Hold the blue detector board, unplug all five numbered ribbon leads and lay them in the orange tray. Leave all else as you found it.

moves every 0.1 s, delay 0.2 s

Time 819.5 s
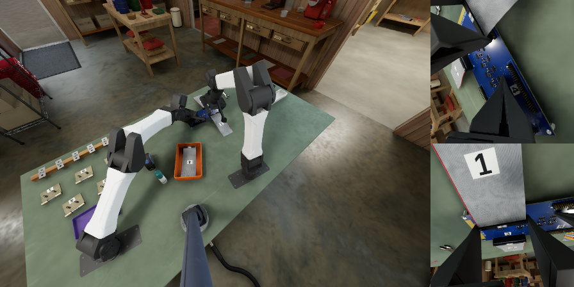C556 R497651410480591535412498453067 L477656402528573563473568432000

R496497502500500504500
hold
hold
R504485498501502500500 L477554458477500515500
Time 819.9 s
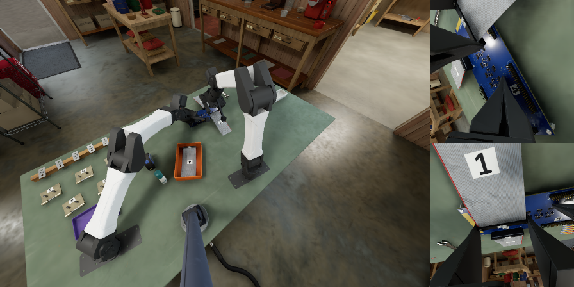C556 R496650411475590535412493453067 L477656402528573563473568432000

R509470493501504499500 L483542470483500512500
R513456487501506499500 L488529480488500508500
R515450482500507499500 L492519489493500505500
R516448476500507499500 L498505497498500502500
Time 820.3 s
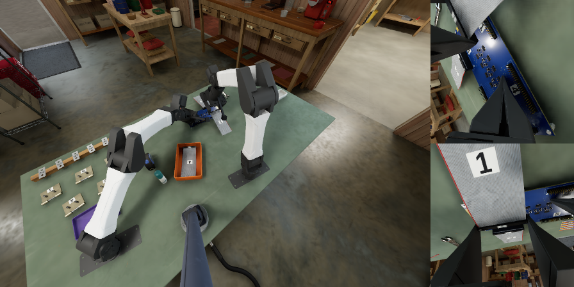C556 R498643409476590536410494456067 L478655403528572564473570433000

R515449471500507498500 L502494503502500499500
R511452466500507498500 L501493505503500499500
R507453461500508499500 L501494503
R499457457500508500500 L500491500
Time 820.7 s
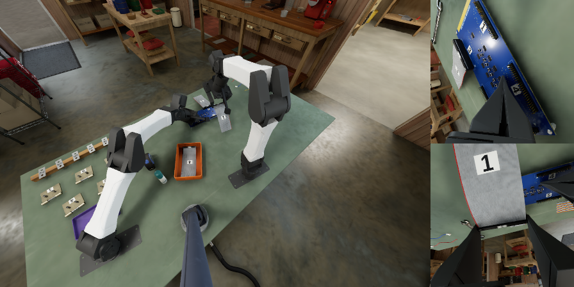C556 R503624400481590538407496464067 L478652404530569566475572436000

R491463455500508500500 L498485500
R481473453500509500500 L492482501500501500500
R474484453500509499500 L486481504500501499500
R466498455500509499500 L480484505500502498500
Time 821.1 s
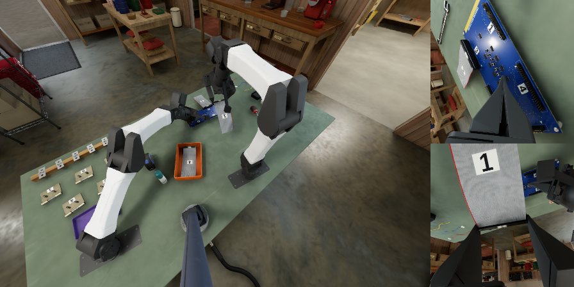C556 R502609385485590540404496473067 L478648405530569566475573436000

R461508459501510499500 L476486505500502498500
R457515462501510499500 L475490505500502498500
R457519464501509499500 L475494505499502498500
R457523466501509499500 L475498504499502498500
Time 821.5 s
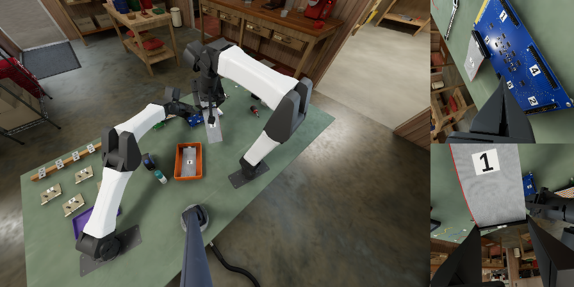C556 R488609368491590542401497485067 L470642407533568566475573437000

R460526467501508499500 L476500504499502498500
R468529473501507499500 L481502502
R477531480501505499500 L486502501499501499500
R487534489
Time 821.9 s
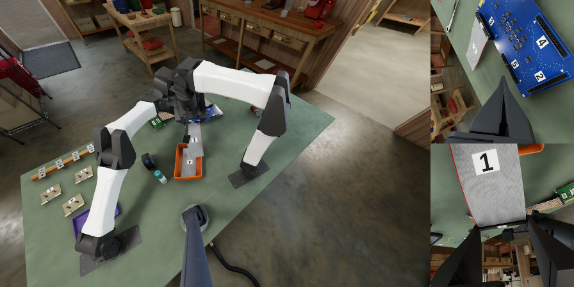C556 R472618356496590544400498495067 L461642408536568564476573436000

R494537495 L497501500500501499500
R499543499
R501547500501500500500 L501501499
R501548500
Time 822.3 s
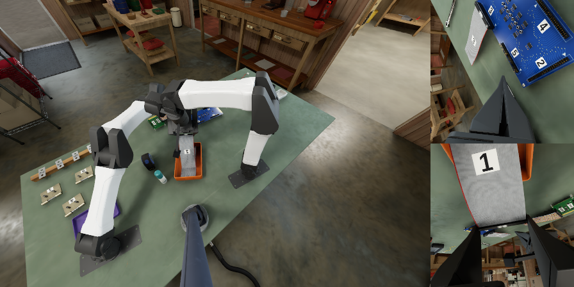C556 R468631352498589545400498499067 L458642408537568564476573436000

R501546500
R501536500
R501524500
R500513500
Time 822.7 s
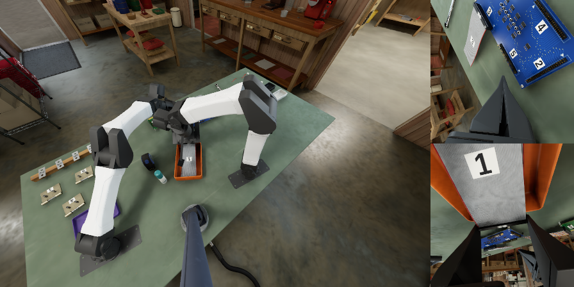C556 R468648352498589545400498499067 L459643408537568563476573436000

hold
hold
hold
hold
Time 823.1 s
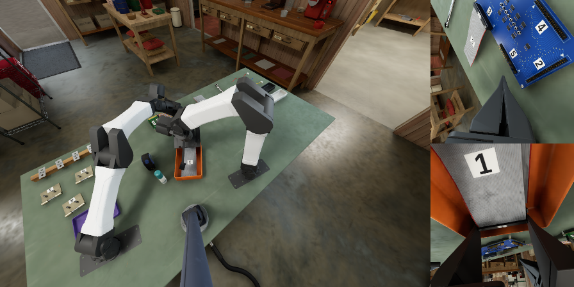C556 R468652352498589546400498498067 L459643408537568563476573436000

hold
hold
R500503501500500500510
hold
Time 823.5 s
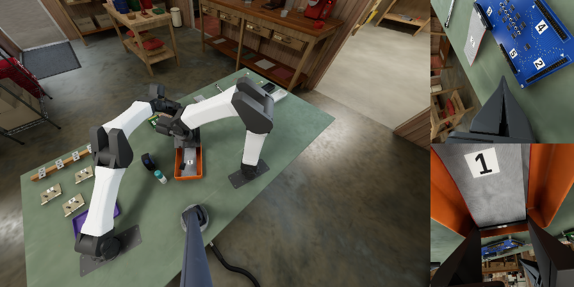C556 R468652352498589546400498498067 L459643408537568563476573436000

hold
hold
hold
R499492502 L496496506503498501500
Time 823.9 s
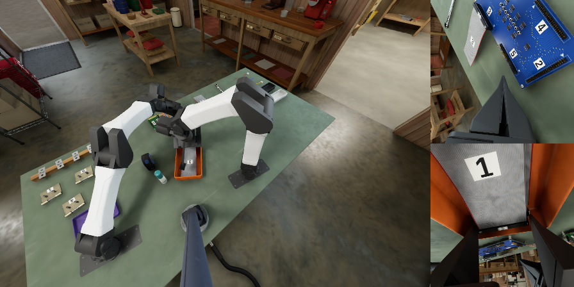C556 R468652352498589545400498498075 L459643408537568563476573436000

R499477504500500501500 L490494515507494502500
R501462514500499504500 L490494521511491503500
R505453526499497508500 L492496523513490503500
R509451536499495510500 L495498519514490504500
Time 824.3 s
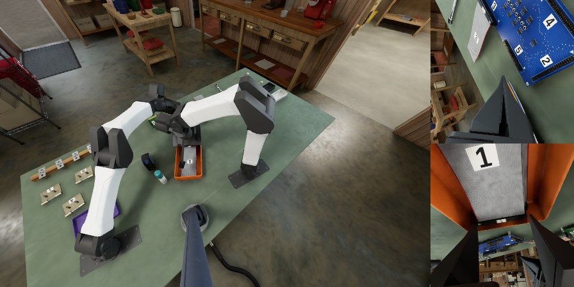C556 R468645354496589545400496498075 L456641412532564570478577440000

R511451541499494510500 L499501513513492504500
R513453545500494508500 L503502505512495503500
R515456546499493506500 L505501499511497502500
R516463550498492504500 L508499492509498502500
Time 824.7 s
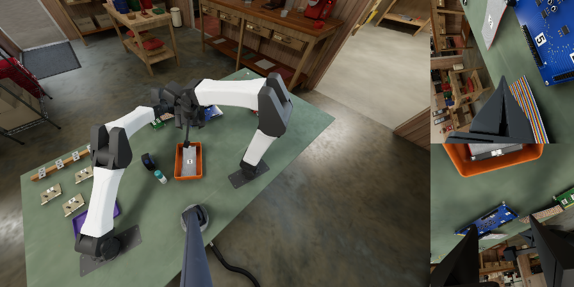C556 R471627368482588543402484492075 L455642418521552583480585451000

R515472554497491502500 L512497486506500502500
R513486559497490500500 L514497482502501501500
R513500560497490498500 L515499481498502500500
R514514560498490497500 L516501482495503500500
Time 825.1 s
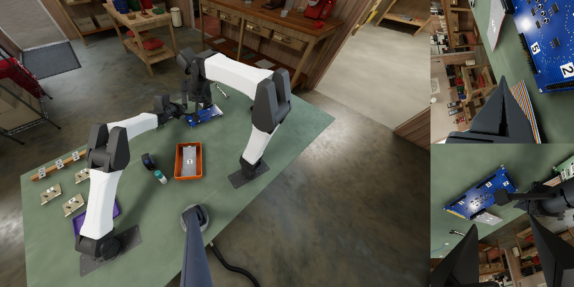C556 R476616388475589538404480482075 L459642413519546587478588458000

R515525557498490496500 L518503483492504500500
R516534554499489496500 L519506486490504500500
R515540549500489496500 L520509489488504500500
R513546544501489496500 L523510493487504499500
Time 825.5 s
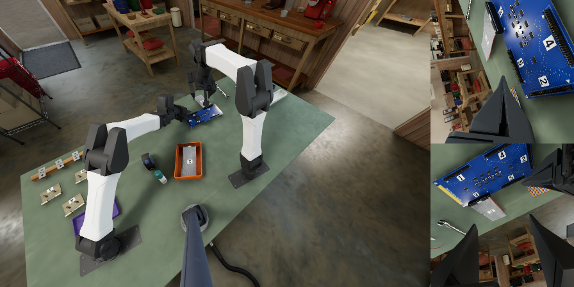C556 R481624410474591533406484470075 L466643407523554581476584451000

R511551539502490495500 L526513495485504499500
R507547530503491496500 L524513496486503499500
R503538520503493497500 L520512496489502500500
R501524512502496498500 L513509497493501500500
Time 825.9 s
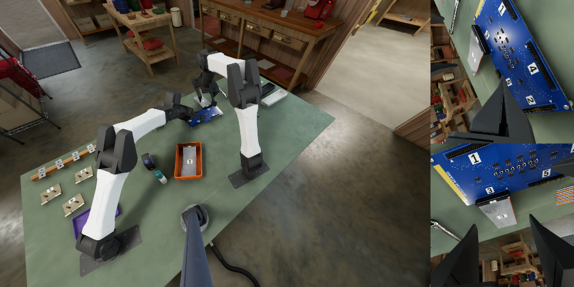C556 R486641424475592531410490458075 L475647405527566570474575439000

R500512505 L507505498
hold
hold
R500505501500499499500 L501507499500501499500
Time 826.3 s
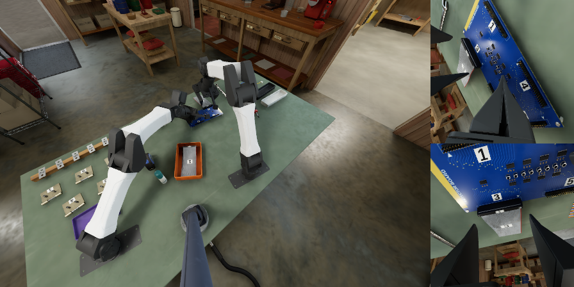C556 R486647427476592532411492454075 L478649404528570565474571435000

R500509501 L501513498
R501512501 L500518495497501500500
R501513501500500499500 L496519492495500502500
R500512501 L494526486492500505500
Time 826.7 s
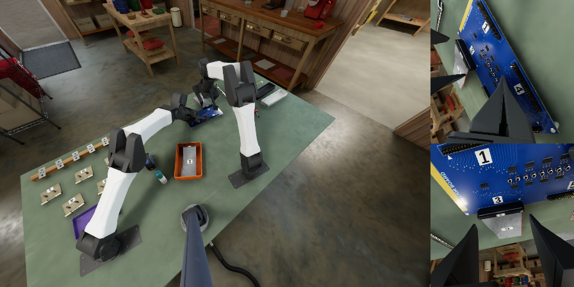C556 R486650427476592532412493454075 L478652404529571564474571434000

R500510501 L489537479488500508500
R500506501 L484546470483500511500
L479555461478500514500
L474563454474500517500
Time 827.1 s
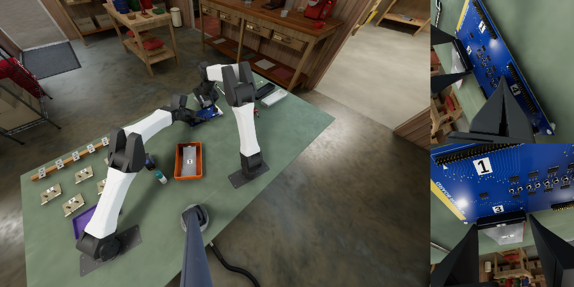C556 R486653427477592532412493454075 L478654403528571564473570434000

L471570446470500519500
L469571445470500520500
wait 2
R500502500500500500483
hold
R500501500
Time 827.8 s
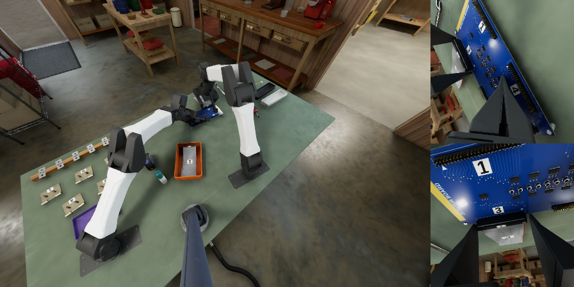C556 R486653427477592532412493454074 L478656402528573563472569433000

hold
R500501500
R502500503503500497500
R504498507505499494500
R507496510507500492500
R508494512508500492500
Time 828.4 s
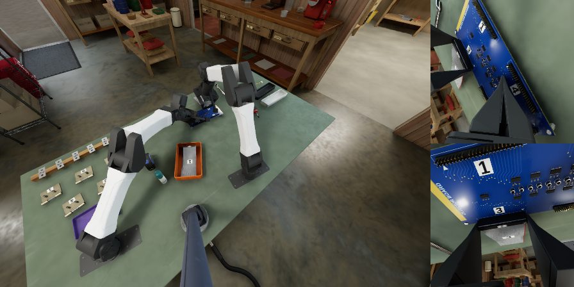C556 R486653428478592533411495454067 L478656402528573563473569433000

R503494509505500498500 L470566446471501519500
R496494505501500505500
R487492500497499512500
R482490498495499515500
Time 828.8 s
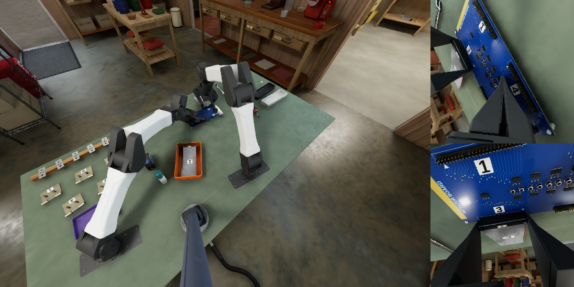C556 R486653428479592533411497454067 L478656402528573563473569433000

R488490503500500509500
R496491508506500500500
R503491513510500492500
R508491517512500489500
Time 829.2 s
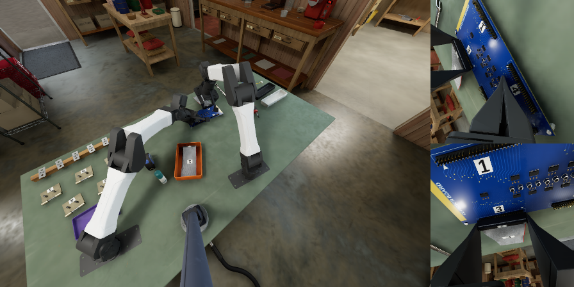C556 R486652428475592531412491454067 L478656402528573563473569433000

R503490514508500496500
R494490509503499505500
R488489505499499512500
R484489503498500515500 L470567446
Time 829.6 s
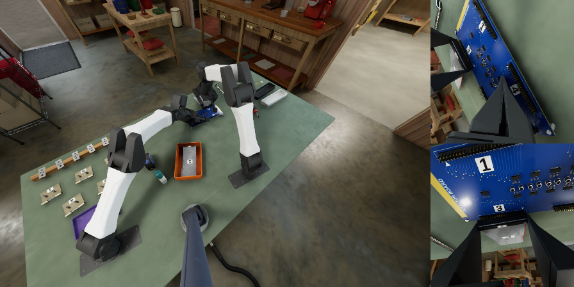C556 R487652428480592533411497454067 L478656402528573563473569433000

R489490505502500508500
R496493508506499500500
R500496506505499496500
hold
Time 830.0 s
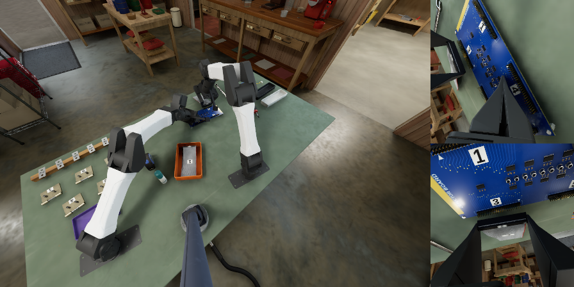C556 R484650429473590533412491454067 L478656402528573563473569433000

hold
hold
R507487496500502500500 L476554458476501516500
R515474489499504500500 L482542469482500512500
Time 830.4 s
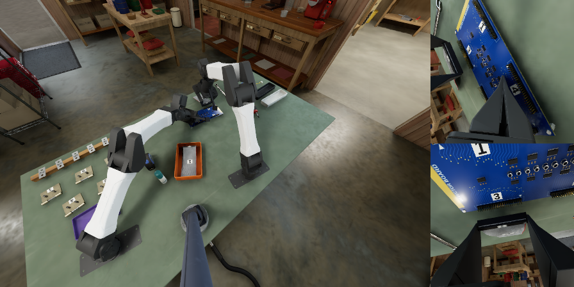C556 R485649430475590535412494453067 L478656402528573563473569433000

R521461480498506499500 L489530479488500508500
R526456473498508498500 L494519488493500505500
R527454466498509498500 L498505496498501502500
R526456461497509498500 L502494503502501499500
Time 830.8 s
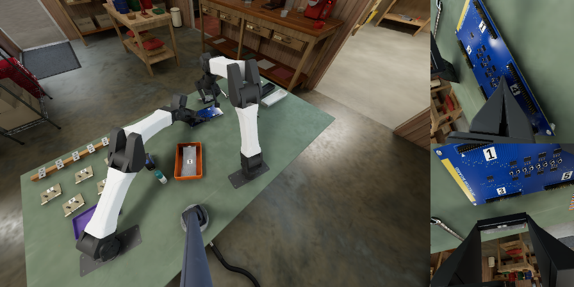C556 R492637424479591535409494460067 L479654404529571565474571434000

R526461457497510498500 L503493504502501499500
R527466454498510498500 L502496502
R527471449498510498500 L500497500
R525476445498510498500 L500496500
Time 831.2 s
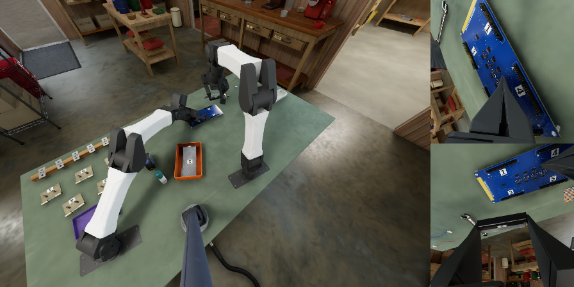C556 R502622408485593535404495471067 L479651405531569566475573436000

R522481441497510498500 L501490499
R520486439498510498500 L498486499500500500500
R514492438498509498500 L494482499499498499500
R507497438497509498500 L491480498498497499500
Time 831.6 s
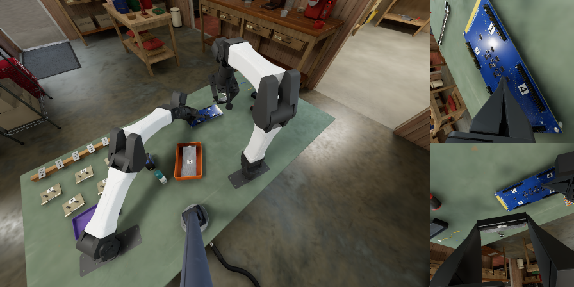C556 R510614387491594534401497484067 L479648405530569566475573436000

R496503439496508499500 L489479496497496498500
R486507440496507499500 L489479494497494498500
R477510442497506500500 L492481490498493498500
R469510446497505501500 L495484487498492498500
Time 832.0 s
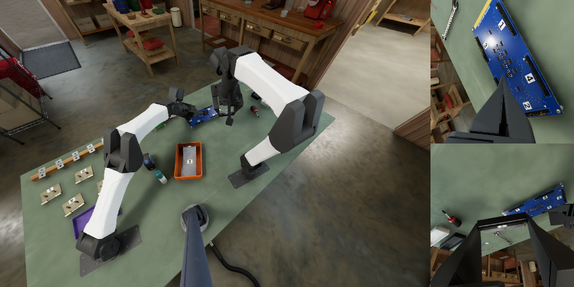C556 R509615364496595530400498493067 L476641404528570565480571432000

R464507449497504502500 L497488484498492498500
R460505450497503503500 L499490483499493498500
R458504451499502504500 L498492484500495499500
R458503452500501504500 L496493486501497499500
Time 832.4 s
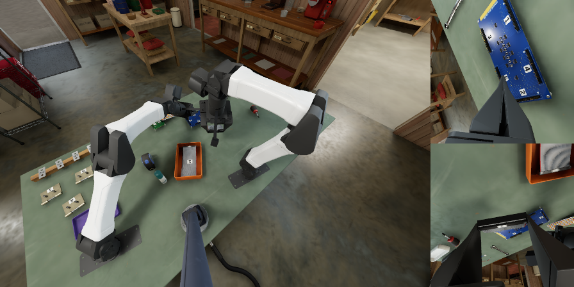C556 R496618344494596526400495498067 L474636398524571566488570429000

R459503453501501505500 L493495489501500499500
R462505454502501506500 L491496493501502499500
R469510461502501505500 L493497496501503499500
R476517470502501502500 L494498499
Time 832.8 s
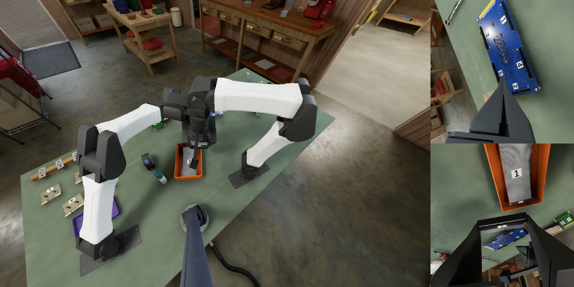C556 R481619327488596527401488499067 L472634394524570567490570430000

R484526484502501498500 L496499500
R489535493501500495500
R491544498501500493500
R491549498501500492500
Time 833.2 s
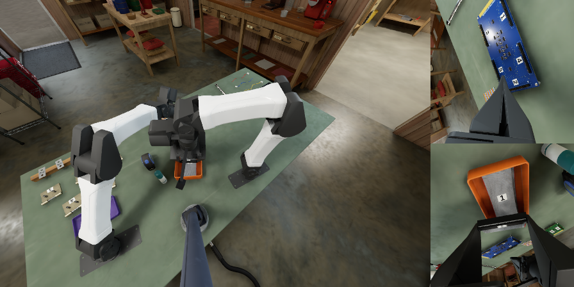C556 R474628319490595529401489500067 L470634393525570567489571430000

R493550499501500492500 L500498500501501500500
R496547500500500492500
R498537500
R499526500
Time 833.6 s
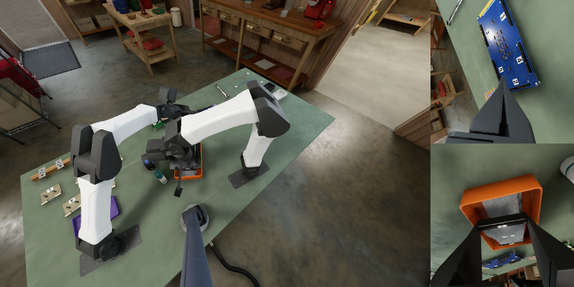C556 R471646318499595530400499500067 L470634393525570567489571431000

R499514501
hold
hold
hold
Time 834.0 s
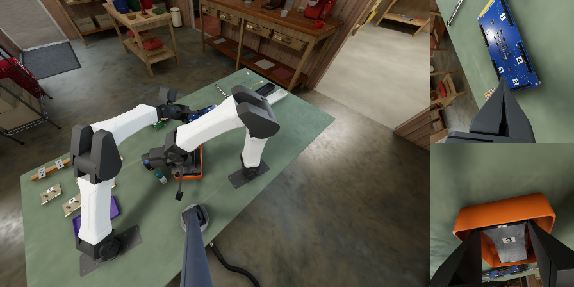C556 R471653318501596529400501500067 L470634393525570567489571430000

R500501501501500500510 L500499500500500500540
L500499500500500500540
L500499500500500500540
L500499500500500500540
L500499501500500500533
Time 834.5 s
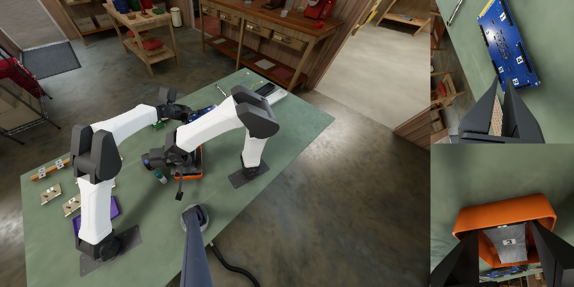C556 R471653318501595530400501500075 L470634393525570567489571430034

hold
hold
hold
R499493501
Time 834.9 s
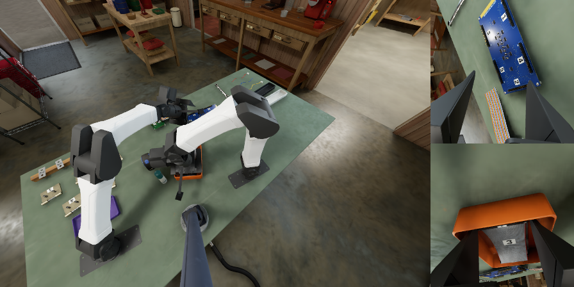C556 R471653318501595530400501500075 L470633394525570567489571431075

R500481501
R502468500
R508460499
R513456500501500500500
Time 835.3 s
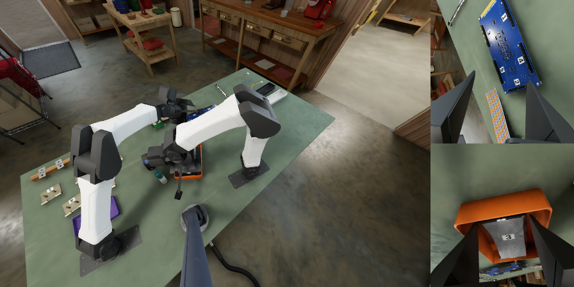C556 R471647318501595530400501500075 L470633394525570567489571431075

R516455501
R516459502
R514468502
R509479501
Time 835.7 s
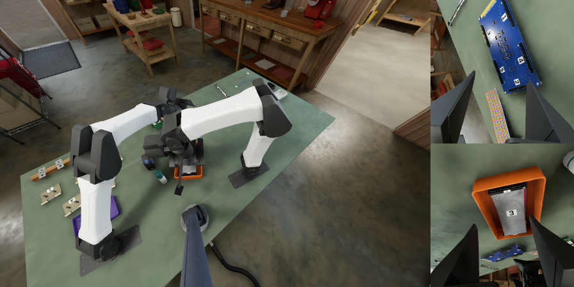C556 R476631318501595530400501500075 L470633394525570567489571431075

R505490501
hold
hold
R500499500
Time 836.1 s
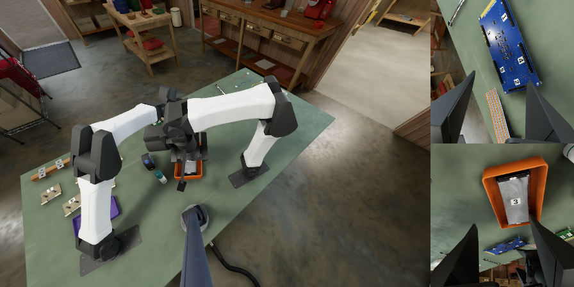C556 R479626318501595530400501500075 L470633394525570567489571431075

R500499500500500500500
hold
hold
hold
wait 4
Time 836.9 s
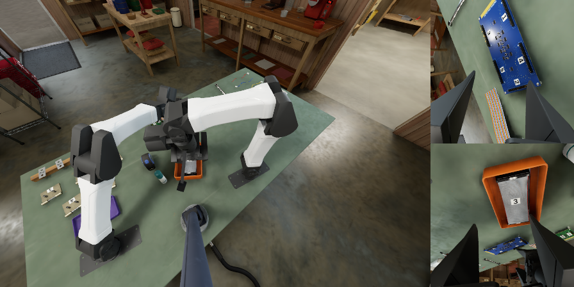C556 R479625318501595530400501500075 L470633394525570567489571431075

hold
hold
hold
hold
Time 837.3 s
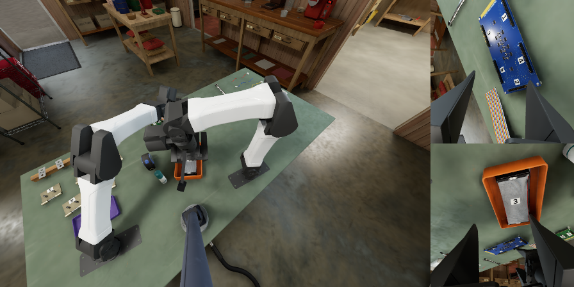C556 R479625318501595530400501500075 L470633394525570567489571431075

hold
hold
hold
hold
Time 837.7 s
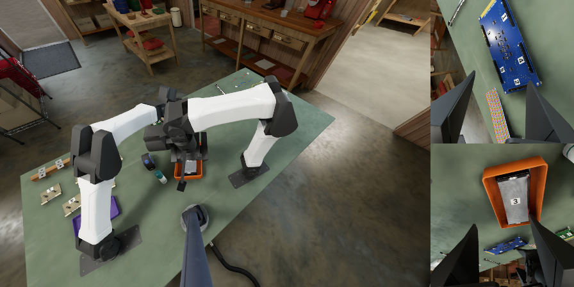C556 R479625318501595530400501500075 L470633394525570567489571431075

hold
hold
hold
hold
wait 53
done
